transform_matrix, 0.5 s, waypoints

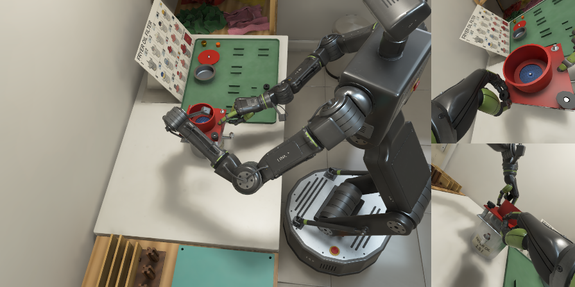R 444 211 875, 39 43 -82, 56 60 58, 0, tips 33 78 94, 29 110 121, 6 40 64, -10 38 58, -22 38 55. L 557 369 923, -2 1 -100, -83 56 2, 24, tips 18 -30 124, 24 -68 125, 6 -69 125, -10 -40 60, -22 -40 55. Base. Camera -160 921 2087, 41 -40 -82, -79 -61 -9
right matrix: -0.737 0.556 0.385 0.444 0.676 0.597 0.432 0.211 0.010 0.579 -0.815 0.875; gripper: 0.000; thumb: 0.033 0.078 0.094; index: 0.029 0.110 0.121; middle: 0.006 0.040 0.064; ring: -0.010 0.038 0.058; little: -0.022 0.038 0.055
left matrix: -0.564 -0.826 -0.015 0.557 -0.826 0.564 0.006 0.369 0.004 0.016 -1.000 0.923; gripper: 0.024; thumb: 0.018 -0.030 0.124; index: 0.024 -0.068 0.125; middle: 0.006 -0.069 0.125; ring: -0.010 -0.040 0.060; little: -0.022 -0.040 0.055
base: 0.000 0.000 0.000

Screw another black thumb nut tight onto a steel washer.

right matrix: -0.736 0.560 0.382 0.444 0.677 0.604 0.420 0.210 0.005 0.568 -0.823 0.871; thumb: 0.034 0.078 0.094; index: 0.028 0.101 0.124; ring: -0.010 0.038 0.059; little: -0.022 0.038 0.054
left matrix: 0.434 -0.901 -0.007 0.556 -0.901 -0.434 -0.002 0.366 -0.001 0.008 -1.000 0.924; gripper: 0.016; thumb: 0.016 -0.039 0.121; index: 0.023 -0.064 0.125; middle: 0.006 -0.064 0.124; ring: -0.010 -0.040 0.064; little: -0.022 -0.039 0.059
